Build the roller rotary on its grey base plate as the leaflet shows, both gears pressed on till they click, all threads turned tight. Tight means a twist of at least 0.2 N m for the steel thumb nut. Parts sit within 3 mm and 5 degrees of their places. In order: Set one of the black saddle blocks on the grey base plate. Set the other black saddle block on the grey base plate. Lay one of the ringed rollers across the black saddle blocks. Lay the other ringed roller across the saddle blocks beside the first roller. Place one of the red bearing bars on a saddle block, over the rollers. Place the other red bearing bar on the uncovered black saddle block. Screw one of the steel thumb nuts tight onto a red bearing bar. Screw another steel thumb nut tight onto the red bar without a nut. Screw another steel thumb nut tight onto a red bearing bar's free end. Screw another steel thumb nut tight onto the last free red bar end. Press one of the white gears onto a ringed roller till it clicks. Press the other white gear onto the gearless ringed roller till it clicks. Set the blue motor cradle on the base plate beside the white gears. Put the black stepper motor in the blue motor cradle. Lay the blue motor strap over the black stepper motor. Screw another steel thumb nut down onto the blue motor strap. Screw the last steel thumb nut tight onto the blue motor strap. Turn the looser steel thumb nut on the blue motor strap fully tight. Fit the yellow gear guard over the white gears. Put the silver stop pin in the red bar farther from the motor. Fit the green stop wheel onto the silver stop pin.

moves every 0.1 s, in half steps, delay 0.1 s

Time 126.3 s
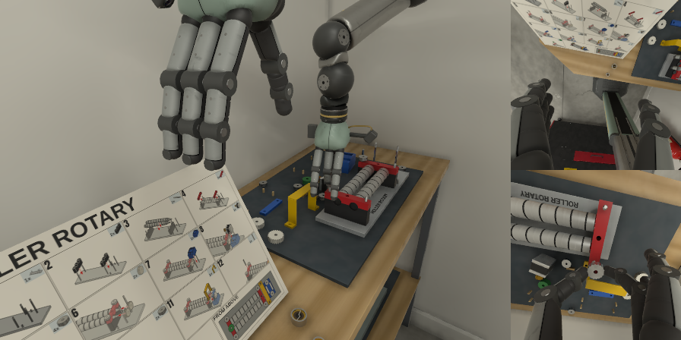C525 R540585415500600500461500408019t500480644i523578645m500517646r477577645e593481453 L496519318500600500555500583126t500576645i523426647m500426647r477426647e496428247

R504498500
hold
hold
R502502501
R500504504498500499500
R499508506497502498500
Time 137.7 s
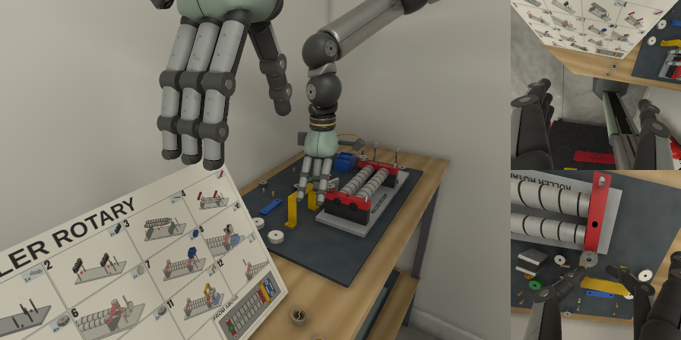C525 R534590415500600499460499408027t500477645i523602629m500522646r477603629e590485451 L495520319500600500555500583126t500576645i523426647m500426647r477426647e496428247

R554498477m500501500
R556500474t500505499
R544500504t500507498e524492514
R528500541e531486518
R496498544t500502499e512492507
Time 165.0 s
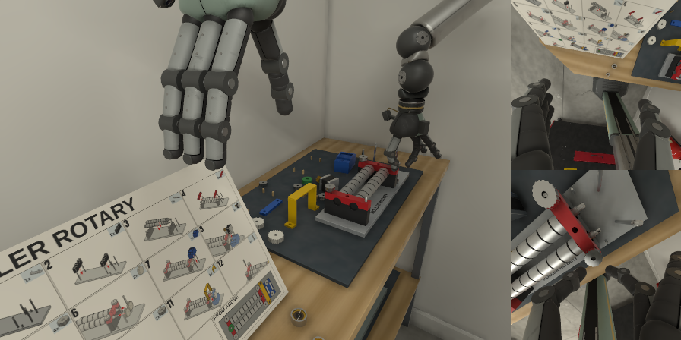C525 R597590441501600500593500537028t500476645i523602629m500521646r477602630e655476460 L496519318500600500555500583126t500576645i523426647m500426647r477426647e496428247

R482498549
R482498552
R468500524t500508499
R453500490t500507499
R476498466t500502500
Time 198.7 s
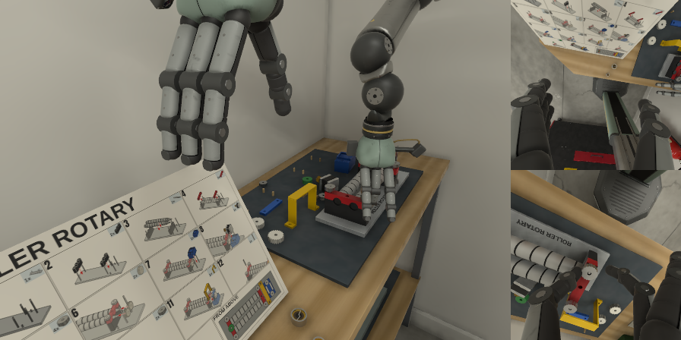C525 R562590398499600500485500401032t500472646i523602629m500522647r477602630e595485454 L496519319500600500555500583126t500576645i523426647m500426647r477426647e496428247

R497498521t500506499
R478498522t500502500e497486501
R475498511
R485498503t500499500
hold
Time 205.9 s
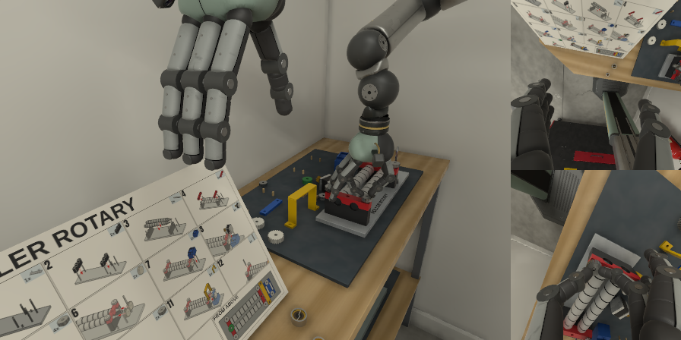C525 R558589402499600501400499509007t500486642i523577645m500511644r477578645e600490454 L496519318500600500555500583126t500576645i523426647m500426647r477426647e496428247

hold
hold
Rt500526484i500505498m500460470r500504498
Rt500509496i500512494m500483491r500513493
Rt500492502i500518489m500508501r500518489
Rt500488502i500517489m500514502r500515490
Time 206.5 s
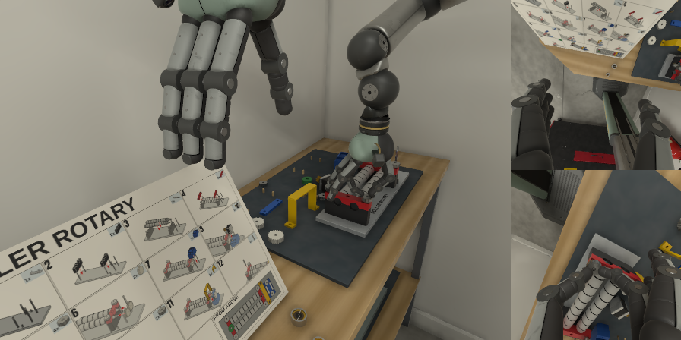C525 R558589402499600501401499510007t500486642i523585642m500511644r477586642e600490454 L496519318500600500555500583126t500576645i523426647m500426647r477426647e496428247

Rt500486503i500512491m500516503r500511492
Rt500486503i500508495m500510502r500509493
Rt500493501i500505496
Rt500499500i500504497m500499500
R503488499500506500500t500502500m500499500e493486501
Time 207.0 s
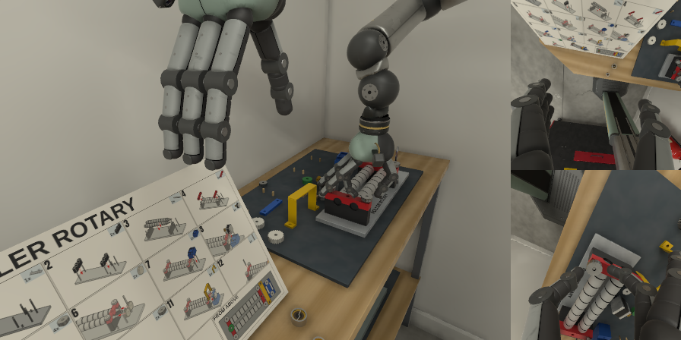C525 R558589402500600501401499511035t500472645i523601630m500525647r477602630e600490454 L496519318500600500555500583126t500576645i523426647m500426647r477426647e496428247

R504472497498506499500e490464506
R495442497494502499500e499450513
R483414502487496499500t500499500m500501500e515444518
R466398508478494499500t500496500m500505500e524444518
R448394512470492500500t500494500m500506500e525446516
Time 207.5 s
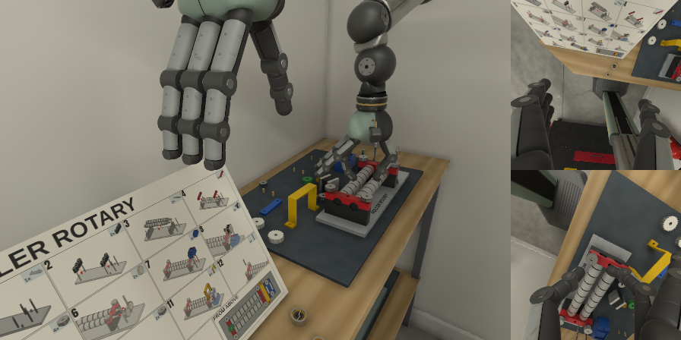C525 R554572402500600491401501512034t500473645i523603629m500525647r477602630e602477458 L496519318500600500555500583126t500576645i523426647m500426647r477426647e496428247

R425410515465490501500e510460508
R402432516462490502500e484478496
R387460517461490504500e458496486
R380482518461490504500e433506472
R378496517461492504500e413508458
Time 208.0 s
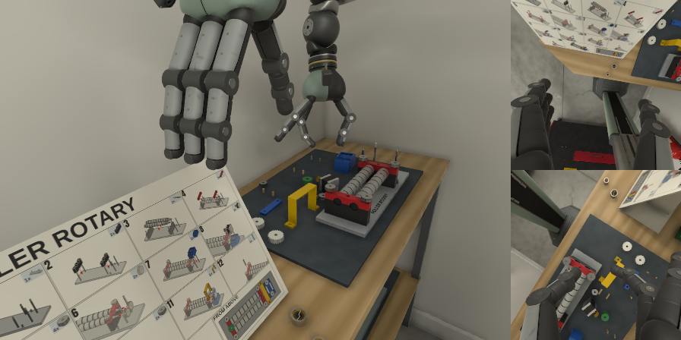C525 R527556406501591458400502501044t500468645i523603629m500530647r477602630e596472456 L496519319500600500555500583126t500576645i523426647m500426647r477426647e496428247

R382502514465492506500e399494444
R390504517470494504500e389488424
R399500517475496504500e388488410
R417500513481498505500e401504406
R437494511488498505500e422514413
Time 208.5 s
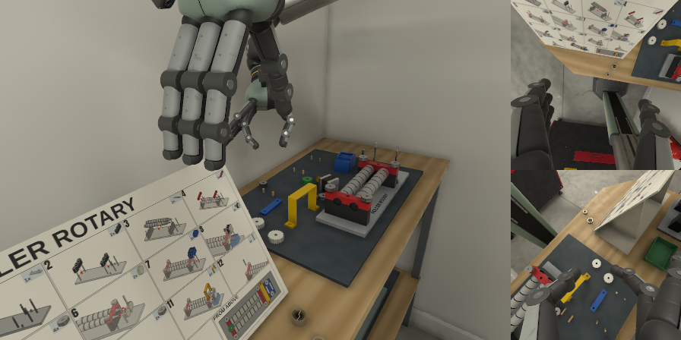C525 R498556410502576435400498495044t500468645i523603629m500530647r477602630e568470436 L495519318500600500555500583126t500576645i523426647m500426647r477426647e496428247

R465498506494500503500e452520439
R489496503e477514471
R501496503e491504491
hold
hold
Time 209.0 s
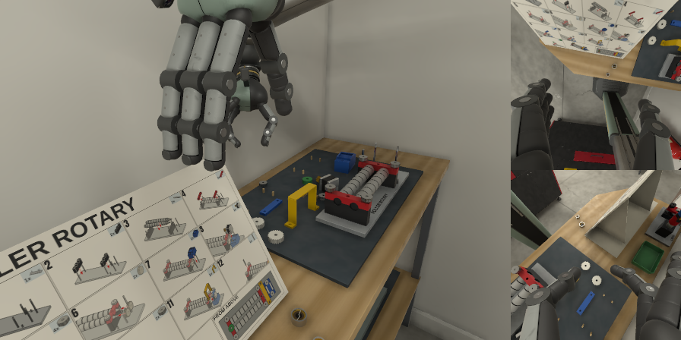C525 R493556411501574433400497495044t500468645i523603629m500530647r477602630e562472429 L496519318500600500555500583126t500576645i523426647m500426647r477426647e496428247

hold
hold
hold
R508498498
hold
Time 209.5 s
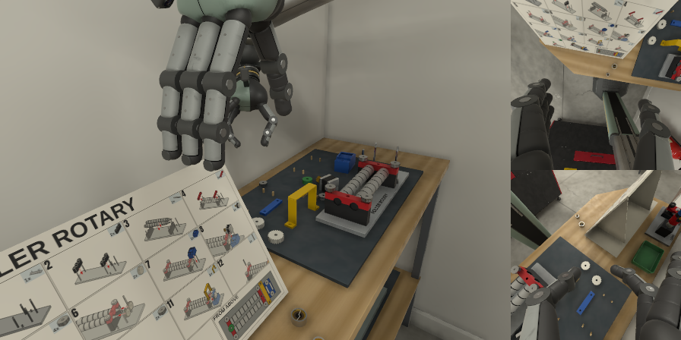C525 R493556411501574433400497495044t500468645i523603629m500530647r477602630e562472429 L495519318500600500555500583126t500576645i523426647m500426647r477426647e496428247

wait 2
R505498498
hold
R505504498 L503504499
R505514498e494520490 L504514500e497516505
R505526498e493534492 L504526500e500530504
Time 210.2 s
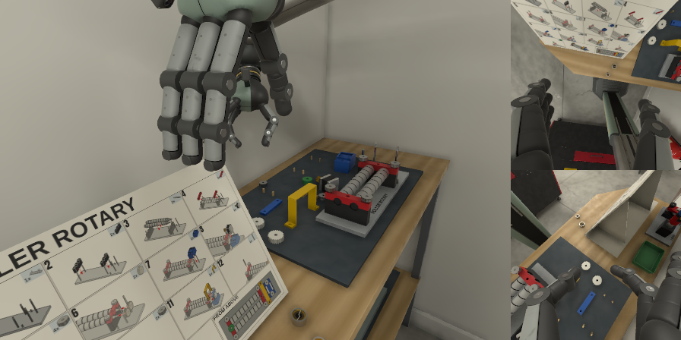C525 R493556411501574433400497496044t500468645i523603629m500530647r477602630e563472429 L495520318500600500555500583126t500576645i523426647m500426647r477426647e496428247

R505536498e495542493 L502536501e500540504
R504544500e493546492 L502544501e497544505
R504550500e492550489 L504550500e494546506
R505546498e494548490 L504546500e496544507
R505538498e495544493 L503540499e497540505
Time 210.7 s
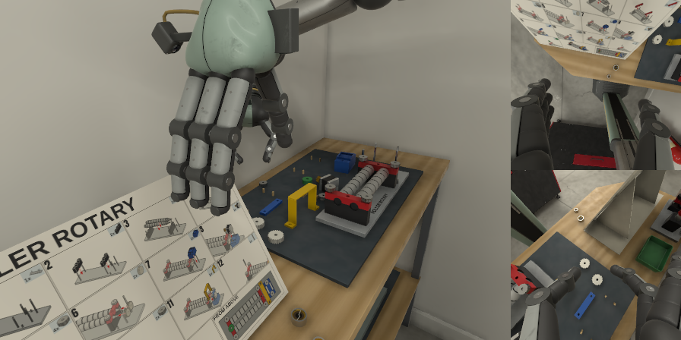C525 R493567411501574433400497495044t500468645i523603629m500530647r477602630e562483429 L496531318500600500555500583126t500576645i523426647m500426647r477426647e495439247

R505534498e495540493 L504534500e500536504
R505534498e495540493 L504534500e500538504
R505536498e495540493 L503536502e499538506
R504538500e495542493 L502536501e497540505
R503536499e497540494 L502534501e500538504
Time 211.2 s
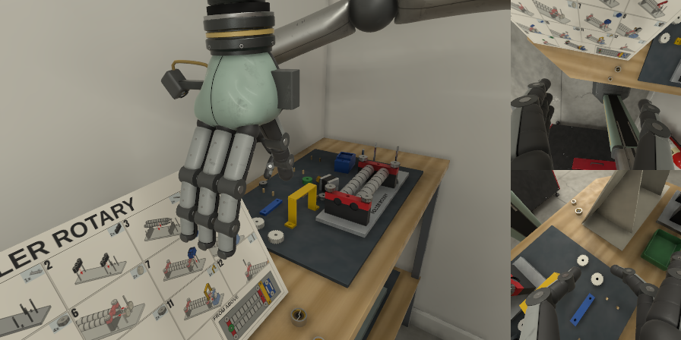C525 R494578411501574433400497495044t500468645i523603629m500530647r477602630e562494428 L496542318500600500555500583126t500576645i523426647m500426647r477426647e495449247

R504538497e496542495 L503538499e500540504
R505538498e497544494 L504540500e498540503
R506534501e497540494 L504534500e498538503
R504534500e495540493 L504534500e498538503
R505536498e497540494 L503536499e500538504
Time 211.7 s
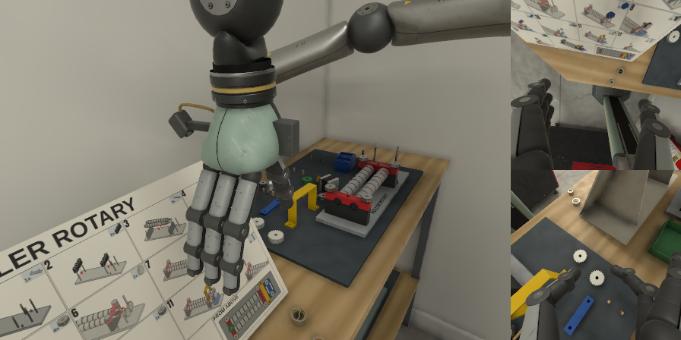C525 R493589411501574433400497495044t500468645i523603629m500530647r477602630e562506428 L496553318500600500555500583126t500576645i523426647m500426647r477426647e495462247

R505536498e497540494 L502536501e500538504
R504536500e497542494 L502536501e500538504
R504538500e495542493 L504538500e498540503
R504534497e497538494 L504534500e498538503
R504524497e497532496 L503524499e501532503
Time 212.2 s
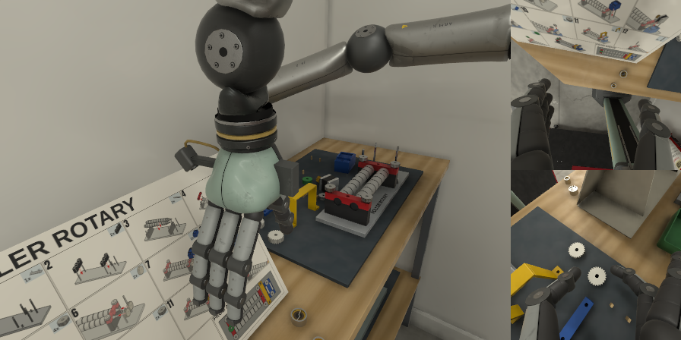C525 R493600411501574433400497495044t500468645i523603629m500530647r477602630e562517429 L496564318500600500555500583126t500576645i523426647m500426647r477426647e495472247

R504512500e497522496 L503512499e503522502
R504502500e496512495
Re497504494
hold
hold
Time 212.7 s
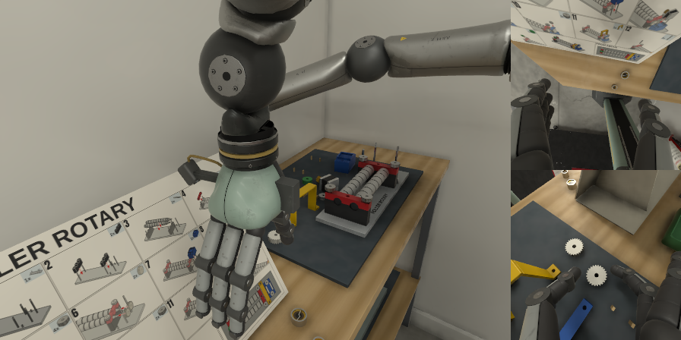C525 R493603411501574433400497495044t500468645i523603629m500530647r477602630e563519429 L496566318500600500555500583126t500576645i523426647m500426647r477426647e496475247

hold
R504516500500498500500
R503530502499496502500
R502534501499496502500
R502530501
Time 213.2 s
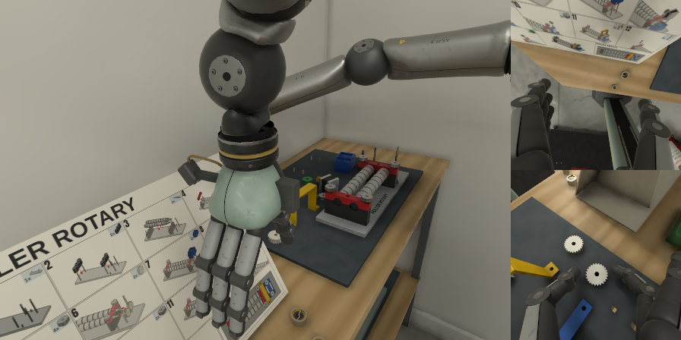C525 R493606411501574433400496494044t500468645i523603629m500530647r477602630e561521427 L496566318500600500555500583126t500576645i523426647m500426647r477426647e496475247

R504516500502498501500
hold
Rt500504500m500496500
Rt500505500m500495500
Rm500495500
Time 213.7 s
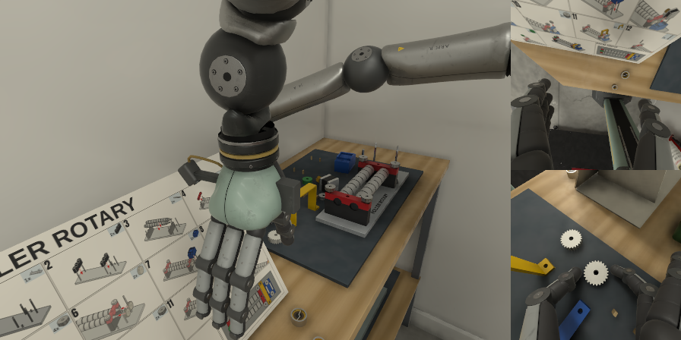C525 R493610411502574433400496492041t500469645i523603629m500528647r477602630e560524424 L496566318500600500555500583126t500576645i523426647m500426647r477426647e496475247

Rt500505500m500495500
R502504501t500505500m500496500
Rt500506500
Rm500498500
Rt500504499m500495499
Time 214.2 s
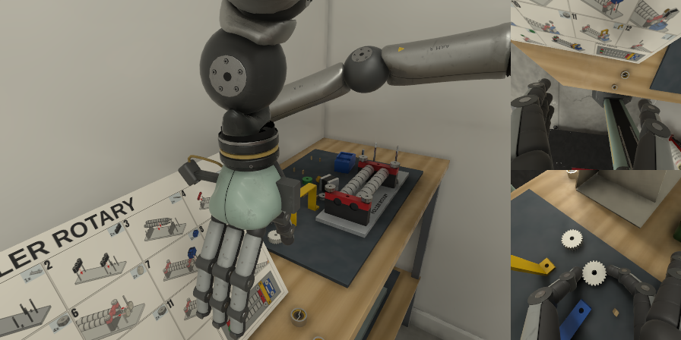C525 R494609411503574433400497493034t500471646i523603629m500523647r477602630e560524424 L496566318500600500555500583126t500576645i523426647m500426647r477426647e496475247

Rt500511497i500496504m500485495r500498502
Rt500518494i500494505m500476490r500495505
R502500501t500520493i500494505m500476490r500492506
R502490501i500494505m500478491r500493506
R501478498t500520494i500494505r500494505
R503472499499500502500t500514496i500494505m500484494r500493504
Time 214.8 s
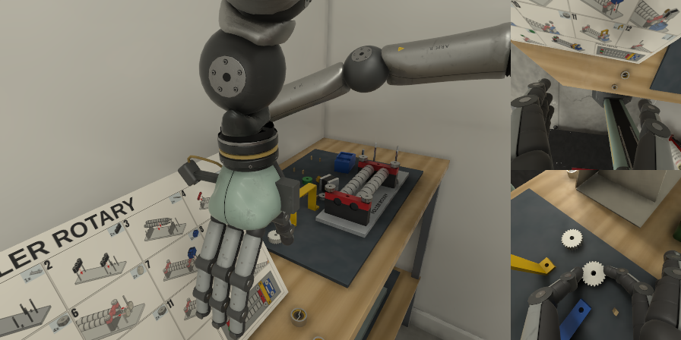C525 R493609411503574433400497492029t500472645i523597634m500519646r477595635e560524425 L496566318500600500555500583126t500576645i523426647m500426647r477426647e496475247

R505476498t500508498i500493505m500490497r500494504 L504498500
R505486498
Rm500488496
hold
hold
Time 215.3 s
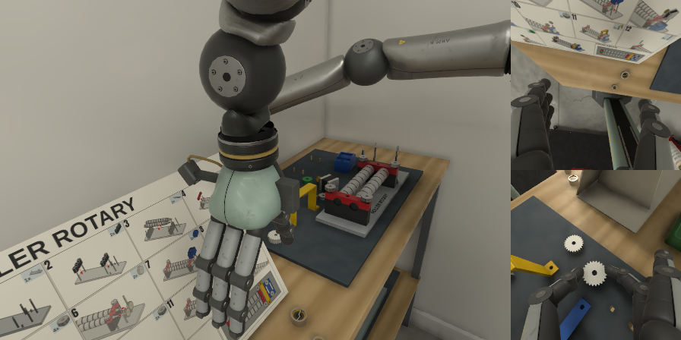C525 R493605411502574433400496492030t500473645i523589640m500521647r477584643e561521426 L496566318500600500555500583126t500576645i523426647m500426647r477426647e496475247

R505496498 L504496500
R505488498e497492496 L504488500e498490503
R504476500e497480496 L503476499e498478503
R504464500e497468494 L503464499e497464505
R506456501e497462494 L504456500e497458505
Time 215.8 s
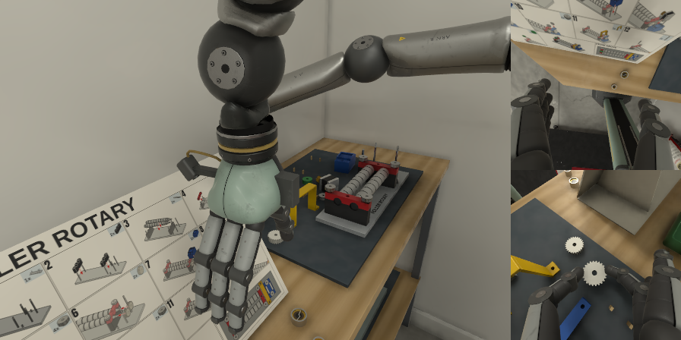C525 R493602411502574433400496492030t500473645i523589640m500521647r477584643e561518427 L496564318500600500555500583126t500576645i523426647m500426647r477426647e496472247

R504446500e497454496 L503446502e500452504
R505446498e497456496 L503446499e501454503
R505446498e497456496 L502448501e501454503
R504454500e497462494 L503456502e497458505
R504458500e495464493 L504458500e497460505
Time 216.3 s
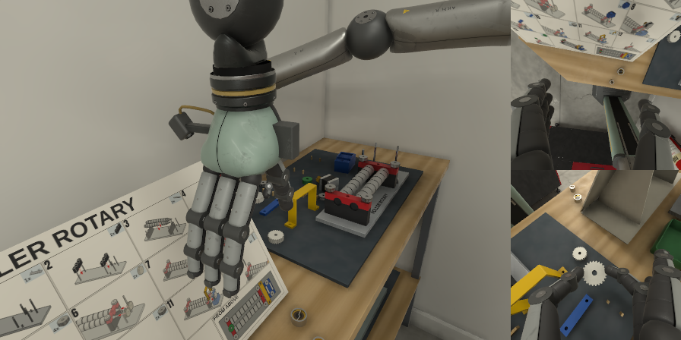C525 R493589411502574433400496492030t500473645i523589640m500521647r477584643e561505427 L496551318500600500555500583126t500576645i523426647m500426647r477426647e496460246

R504458497e497462494 L503458499e498458503
R504456497e497462494 L503456499e498458503
R505456498e497462494 L504456500e497458505
R505456498e497462494 L504456500e497458505
R504458500e497462494 L503458502e497458505
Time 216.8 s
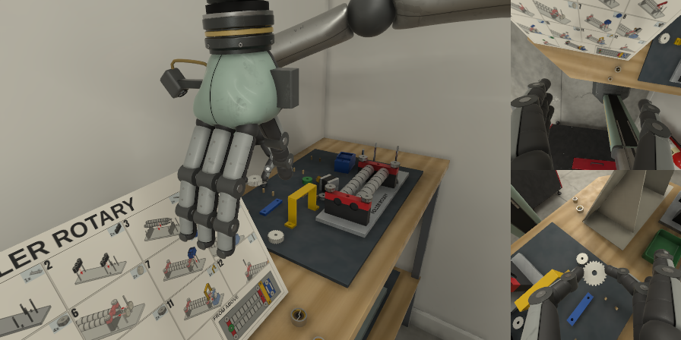C525 R493578411502574433400496492030t500473645i523589640m500521647r477584643e561494427 L496539318500600500555500583126t500576645i523426647m500426647r477426647e496449246

R504458500e495464493 L502458501e497458505
R505456498e495464493 L503458499e497458505
R505454498e497460494 L503454499e498456503
R505454498e497460494 L504454500e497456505
R505458498e495462493 L504458500e497458505
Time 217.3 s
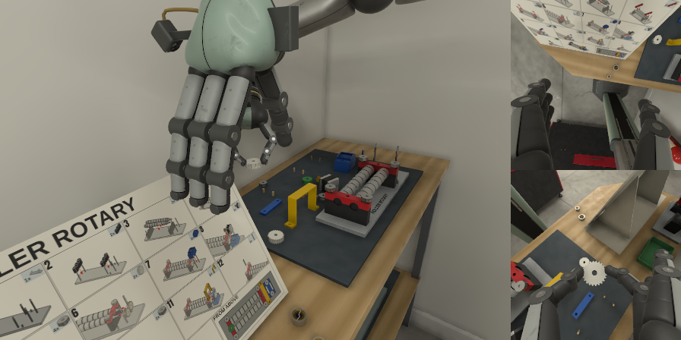C525 R493566411502574433400496492030t500473645i523589640m500521647r477584643e561482427 L495528318500600500555500583126t500576645i523426647m500426647r477426647e496437246

R504462500e494466490 L504462500e496458507
R504472500e494474490 L503472502e495464509
R505484498e495488493 L502484501e496480507
hold
hold
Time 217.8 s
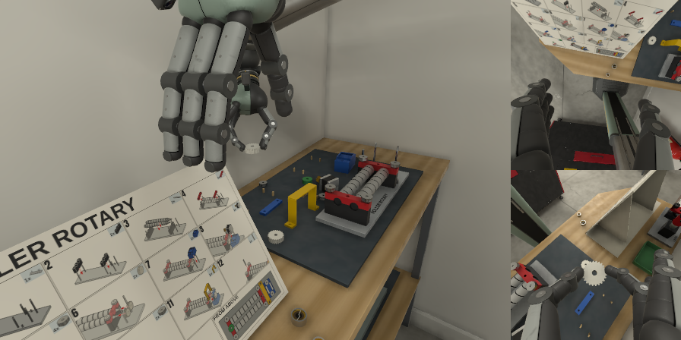C525 R493558411502574433400496492030t500473645i523589640m500521647r477584643e561474427 L495520318500600500555500583126t500576645i523426647m500426647r477426647e496428247

L504496500
hold
hold
R525498509501496507500
R547498519500490516500
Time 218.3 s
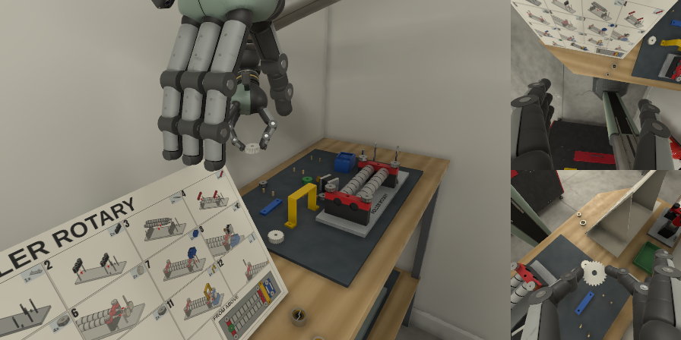C525 R493558411502574433400495492030t500473645i523589640m500521647r477584643e561474427 L496520318500600500555500583126t500576645i523426647m500426647r477426647e496428247

R573496534501480528500i500499501m500486495
R593496543503472540500
R603496549504466550500t500510498m500483494
R606496548507462554500t500512497i500500499m500481492
R604496544510460556500t500514496m500478491
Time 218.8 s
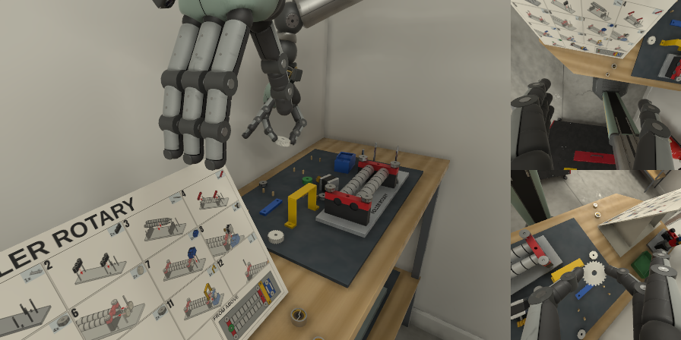C525 R515558422491575435413463469030t500473645i523587641m500521646r477584643e587470451 L496519319500600500555500583126t500576645i523426647m500426647r477426647e496428247

R595498539510460556500t500516496m500476490e616478546 L503498499
R590498536513458555500t500517495m500474489 L512500516
R587498537515460554500 L525500537
R586498539516460553500 L541500562501502498500
R586500539518460554500 L554498583
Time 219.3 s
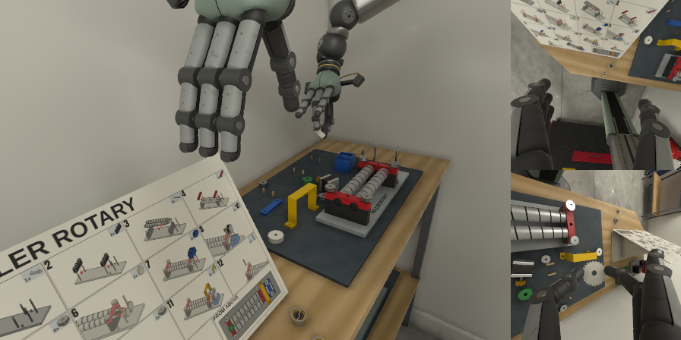C525 R541558433475574438464433434029t500473645i523584643m500520646r477584643e627465464 L501520326500600500555500583126t500576645i523426647m500426647r477426647e494425255

R584498538521460553500e604508498 L562498594504502497500e492474601
R584498538524460552500e608518491 L566498596e498476606
R583498537526462551500e602516486 L567498594504502497500e502484604
R584500533529462551500 L566498594506502497500e506492604
R583500532530462549500 L561498591506502497500e511496600
